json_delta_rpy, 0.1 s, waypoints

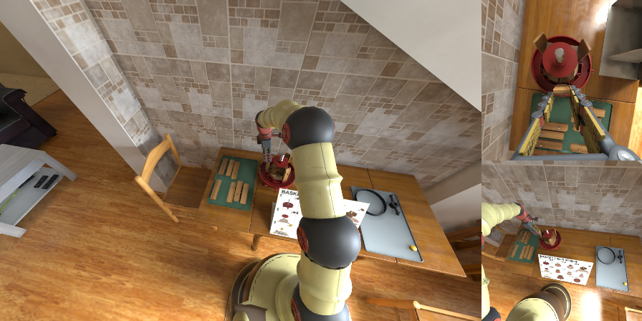R 692 99 979, 1 -18 -98, -100 -7 0, 34. Base. Camera 54 200 1749, 61 5 -79, 9 -100 0

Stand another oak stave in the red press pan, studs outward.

{"arm": {"position": {"x": 55.5, "y": -10.2, "z": 0.3}, "rotation": {"roll": -0.4, "pitch": 0.1, "yaw": -35.0}, "grip": 0.19}, "base": {"forward": 0.5, "left": 0.7, "turn_left": 0.0}}
